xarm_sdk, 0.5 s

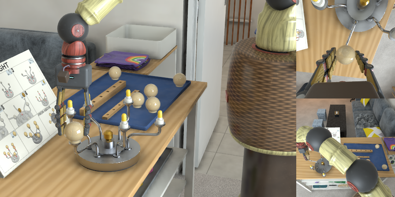R 681 421 1024, 2 9 -100, -99 11 -1, 55. Base. Camera 435 1673 1602, 3 -93 -36, -100 -3 0
arm.set_servo_cartesian([681.2, 421.4, 1024.0, -179.2, 5.4, -96.2])
arm.set_gripper_position(353)
base.move(0.0, 0.0, 0.0)

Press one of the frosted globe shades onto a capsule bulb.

arm.set_servo_cartesian([680.7, 421.3, 1039.0, -180.2, 4.9, -96.3])
arm.set_gripper_position(476)
base.move(0.1, 0.0, 0.0)
